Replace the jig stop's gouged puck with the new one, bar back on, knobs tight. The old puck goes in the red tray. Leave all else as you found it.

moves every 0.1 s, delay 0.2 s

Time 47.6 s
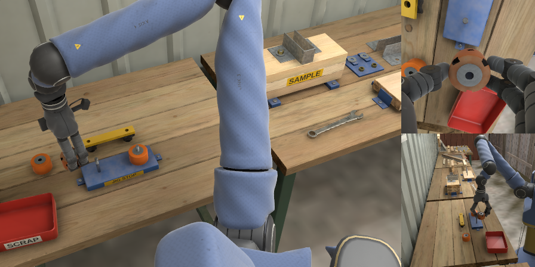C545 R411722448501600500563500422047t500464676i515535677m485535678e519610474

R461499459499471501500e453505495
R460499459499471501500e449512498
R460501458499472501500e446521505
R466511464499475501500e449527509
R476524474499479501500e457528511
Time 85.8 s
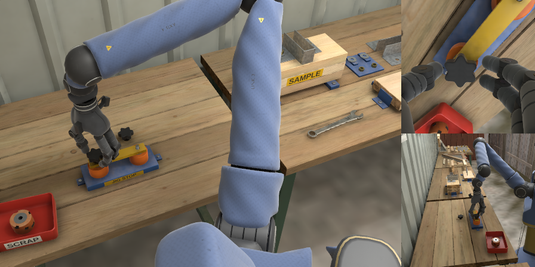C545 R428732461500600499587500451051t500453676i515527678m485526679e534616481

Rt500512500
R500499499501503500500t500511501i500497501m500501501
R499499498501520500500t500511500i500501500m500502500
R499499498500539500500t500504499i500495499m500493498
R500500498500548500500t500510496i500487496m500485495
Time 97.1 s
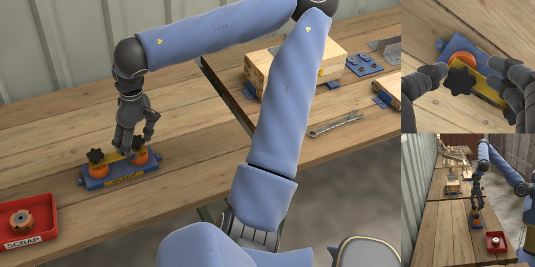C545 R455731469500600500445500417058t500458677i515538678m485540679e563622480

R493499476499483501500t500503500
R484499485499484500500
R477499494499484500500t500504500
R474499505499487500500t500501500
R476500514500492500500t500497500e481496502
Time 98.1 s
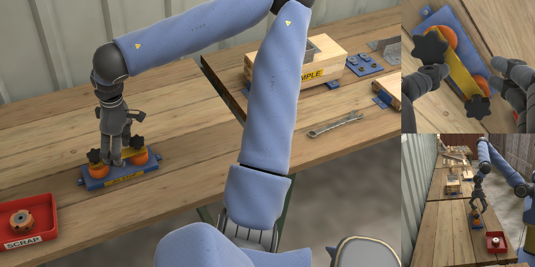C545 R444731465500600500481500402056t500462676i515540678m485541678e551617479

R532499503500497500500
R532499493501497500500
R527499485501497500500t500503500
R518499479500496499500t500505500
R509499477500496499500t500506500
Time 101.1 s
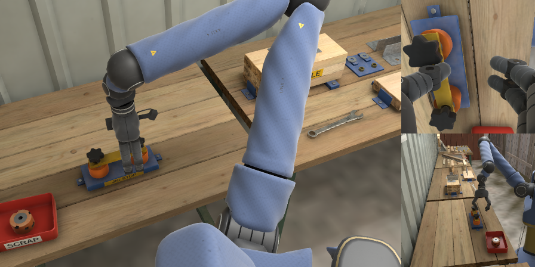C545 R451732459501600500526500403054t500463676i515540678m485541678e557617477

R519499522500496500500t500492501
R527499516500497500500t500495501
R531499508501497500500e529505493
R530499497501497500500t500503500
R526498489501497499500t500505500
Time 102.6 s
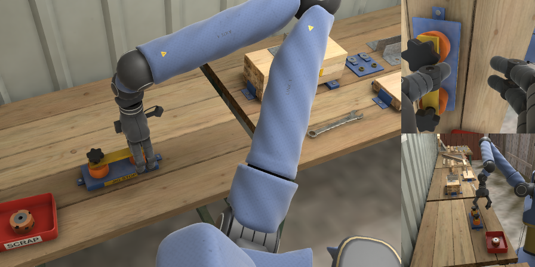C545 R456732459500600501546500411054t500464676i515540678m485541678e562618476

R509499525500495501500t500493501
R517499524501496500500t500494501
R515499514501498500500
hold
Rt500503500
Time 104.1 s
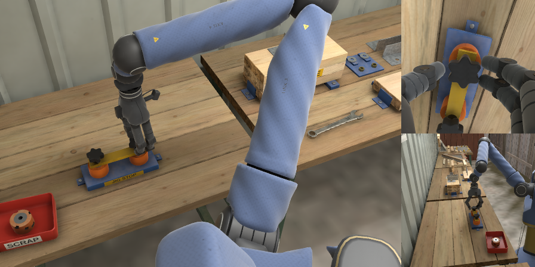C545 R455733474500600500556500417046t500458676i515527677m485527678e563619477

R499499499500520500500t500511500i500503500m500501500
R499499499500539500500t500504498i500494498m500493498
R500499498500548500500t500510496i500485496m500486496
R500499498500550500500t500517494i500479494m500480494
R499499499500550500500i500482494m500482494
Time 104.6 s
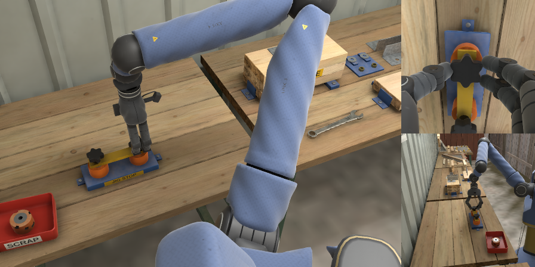C545 R454733474500600500532500405038t500467677i515528678m485528678e562620478

R499498500500550500500t500519494i500482494m500483495e499506506
R500498500501550500500m500484495
R500498500501548499500
R500498500500544500500
R500498500500542500500e500496496
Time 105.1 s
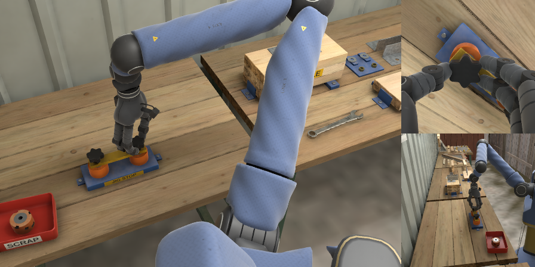C545 R453733474500600500446500416035t500467676i515525678m485525678e562623481

R501498500500538500500e499487488
R501498500500534499500
R501498500500530500500
R502498500500527500500
R502498499500519500500
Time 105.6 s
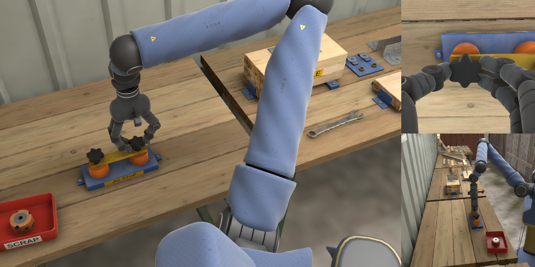C545 R453733475500600500404500472035t500467676i515525678m485525678e561621480

R501498499501510500500
hold
hold
Rt500513496i500488496m500489497
R501498499500501499500t500504499i500496499m500497499
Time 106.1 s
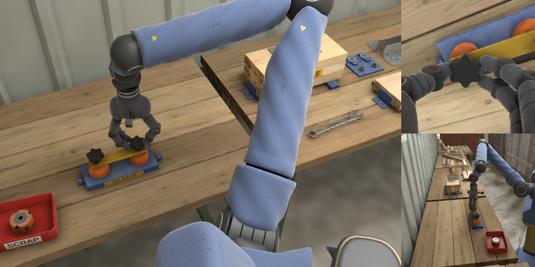C545 R453733475499600500400499498035t500467676i515525678m485525678e562623481

Rt500499500i500501500m500501500
R501496498500501500500t500498500i500502500m500502500
R502485498t500497500i500503500m500503500
R502471498500501500500t500496500i500505500m500505500e505487486
R501455497t500487500i500518500m500517500e506479478
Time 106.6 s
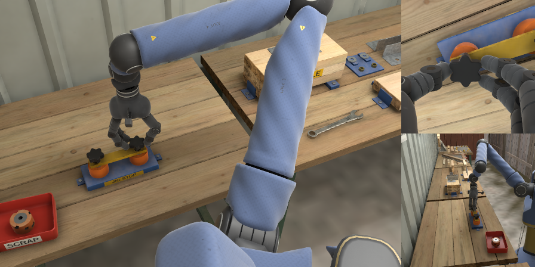C545 R453732475500600500400500498040t500464676i515527678m485527678e561622480

R503447493t500482500i500522500m500522500e508476473
R508447482t500487500
R515454470t500495500
R518464464
R518473464m500501500
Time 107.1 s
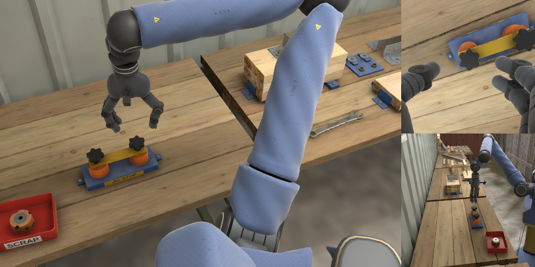C545 R455709470500600500400500499078t500448676i515549678m485549678e566612468

R515481470
R511486477
R507493486
R503497494
hold
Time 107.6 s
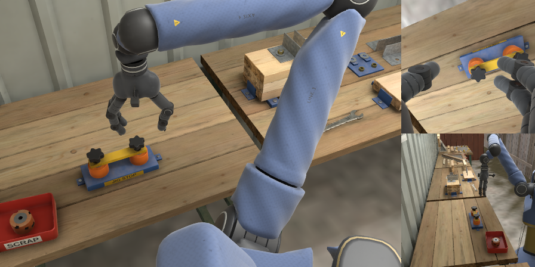C545 R463698456500600501400500499080t500448676i515550678m485550678e575608458

hold
hold
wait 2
R500499498
hold
hold
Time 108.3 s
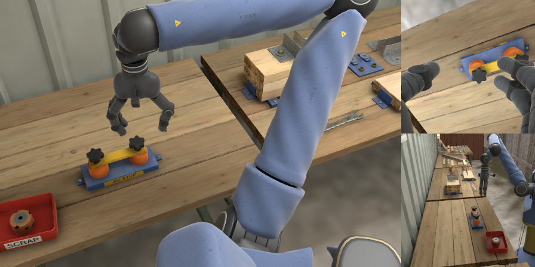C545 R463698455500600500400500499080t500448676i515550678m485550678e576608458

hold
hold
hold
hold
hold
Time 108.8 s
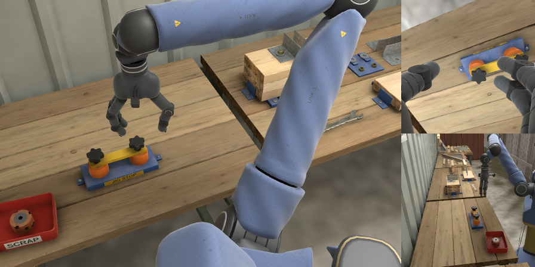C545 R463698455500600500400500499080t500448676i515550678m485550678e576608458

hold
hold
hold
hold
hold
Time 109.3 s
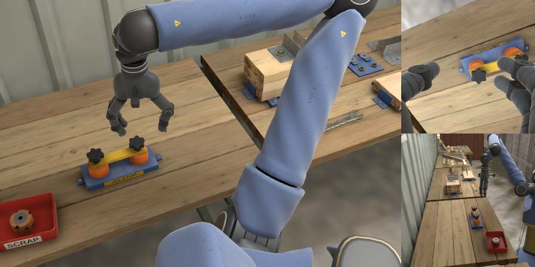C545 R463698455500600500400500499080t500448676i515550678m485550678e576608458

done
